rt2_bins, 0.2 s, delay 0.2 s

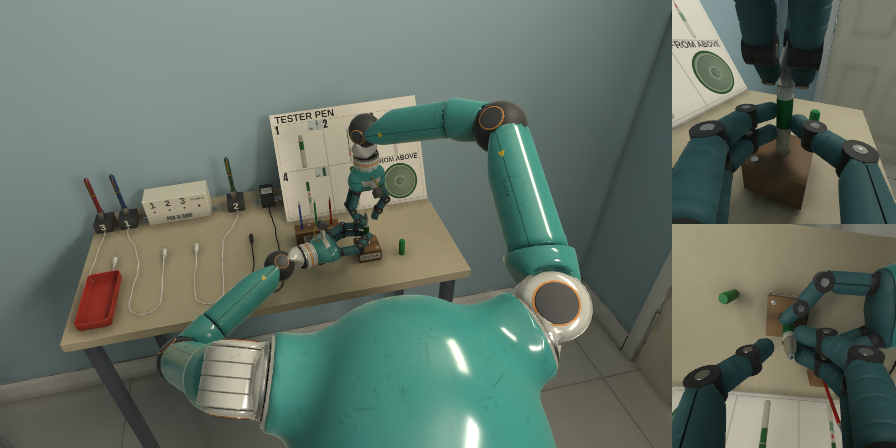R 570 -62 125, 0 -1 -100, -18 98 -1, 17, tips 0 -18 146, 12 17 146, -12 17 146. L 567 -51 71, 34 -94 -5, -94 -34 0, 8, tips 0 13 145, 12 -13 146, -12 -12 146. Base. Camera -361 136 863, 78 -10 -62, -17 -98 -6

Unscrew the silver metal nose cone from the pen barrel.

0 128 128 128 128 128 118 220 128 128 128 128 128 128 128 128 128 128 128 128 128 128 128 255 128 128 128 128 128 128 128 128 128 128 128 128
